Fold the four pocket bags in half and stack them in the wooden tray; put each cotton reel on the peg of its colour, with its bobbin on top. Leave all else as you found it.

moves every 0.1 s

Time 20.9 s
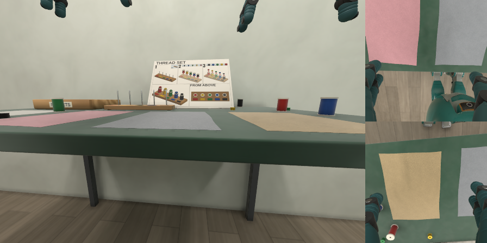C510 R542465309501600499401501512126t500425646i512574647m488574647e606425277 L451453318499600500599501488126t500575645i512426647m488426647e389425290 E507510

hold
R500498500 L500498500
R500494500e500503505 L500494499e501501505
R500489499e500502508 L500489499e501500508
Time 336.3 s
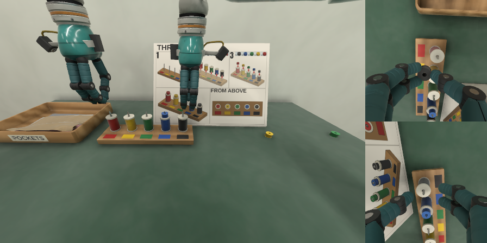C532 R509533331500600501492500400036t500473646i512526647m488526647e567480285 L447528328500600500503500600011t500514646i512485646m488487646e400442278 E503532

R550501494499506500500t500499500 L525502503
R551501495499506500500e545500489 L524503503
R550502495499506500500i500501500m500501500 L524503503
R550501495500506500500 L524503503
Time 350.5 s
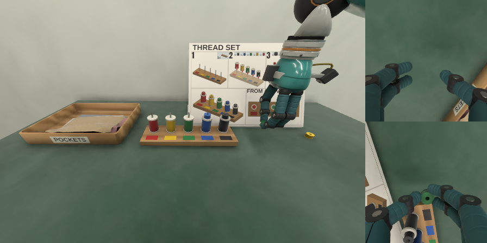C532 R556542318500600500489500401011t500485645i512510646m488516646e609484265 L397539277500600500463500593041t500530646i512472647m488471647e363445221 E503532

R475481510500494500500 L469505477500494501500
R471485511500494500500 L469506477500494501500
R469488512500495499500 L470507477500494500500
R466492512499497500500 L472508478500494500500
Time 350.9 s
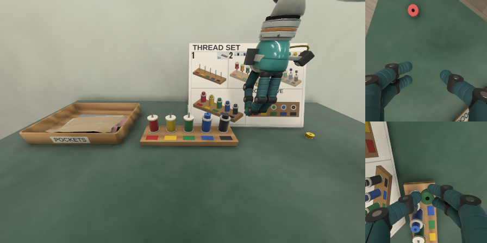C532 R544535322500600500497500400011t500485645i512510646m488516646e599482272 L384541267500600500455500589041t500530646i512472647m488471647e362447206 E503532

R464495512 L474508478500495500500e502505471
R462498511 L476509479500496500500e502505474
R462499511500500500500 L477510481500496500500
R463500509 L480510483500496501500
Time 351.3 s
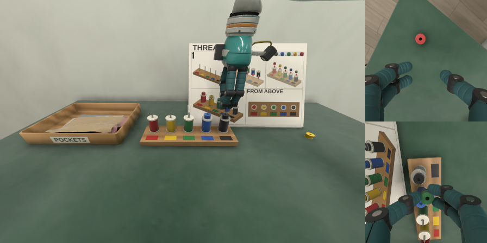C532 R528533327500600499498499400011t500485645i512510646m488516646e584481279 L374545258501600500449500586041t500530646i512472647m488471647e363448195 E503532

R464503507 L483511485e503494493
R467503506500500500500 L488511489e502494498
R470504505 L490511491e501494502
R475505503 L492510494e500495504
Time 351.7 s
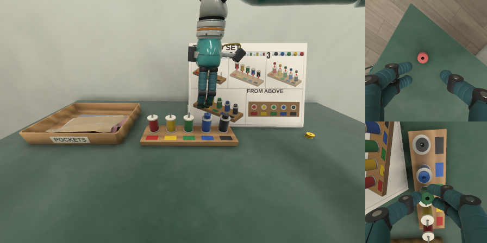C532 R514535330500600498498498400011t500485645i512510646m488516646e570481283 L368550253500600500447500585041t500530646i512472647m488471647e363446193 E503532

R480506502 L495509496e500496506
R487506501 L498506498
R492505501t500504499i500499500 L499504499
R495502501
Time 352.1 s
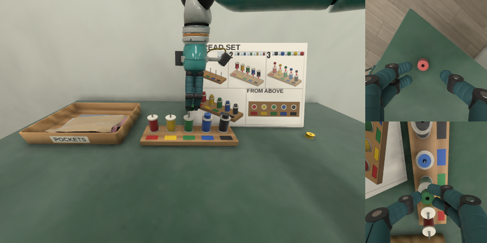C532 R508537331500600498498498400011t500485645i512510646m488516646e564481284 L366552252500600500447500585041t500530646i512472647m488471647e363445195 E503532

L499501499
hold
hold
hold
L500501500
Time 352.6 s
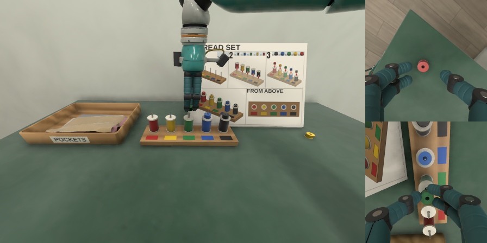C532 R507537331500600498498498400011t500485645i512510647m488516646e564482284 L366553251500600500447500585041t500530646i512472647m488471647e363445195 E503532

R500501499
L501503500
R499502500 L501505500t500499500i500501500m500501500
R499503500 L501507499e499497509
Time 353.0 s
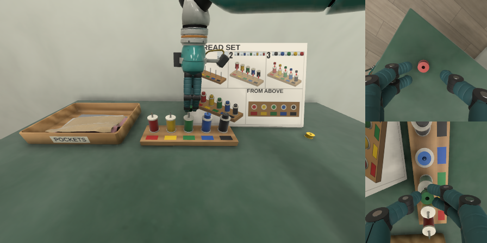C532 R507538331500600498498498400011t500485645i512510647m488516646e564482284 L366554251500600500447500585041t500530646i512472647m488471647e363445197 E503532

R500504500 L502508499t500498499e499496510
R500504500 L502508499t500495498i500503499m500503499
R500506500 L501508499t500499500i500501500m500501500
R500505500 L501507500t500497500i500502500m500502500
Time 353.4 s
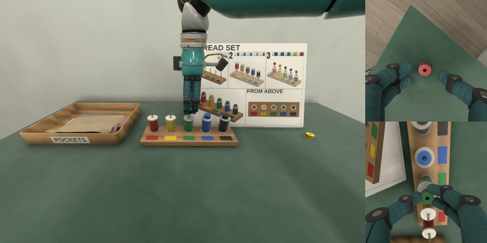C532 R507540331500600498498498400011t500485645i512510647m488516646e563483283 L367558251500600500447500585036t500526645i512474646m488473646e363444200 E503532

R500505500 L501506500t500500501i500502501m500502501
R500506500 L500506500t500498500i500502500m500502500
R500506500 L500506500i500502500m500502500
R500506500 L500504500
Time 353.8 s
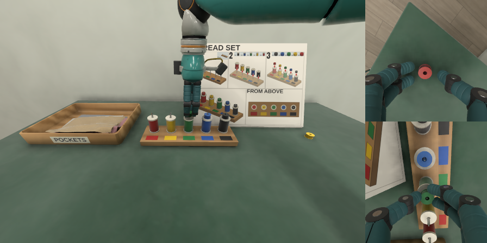C532 R507542331500600498498498400011t500485645i512510647m488516646e563484283 L367560251500600500447500585033t500525645i512475647m488475647e362445203 E503532

R500505500 L500503500e500498506
R500504500 L500502500e501496507
hold
hold
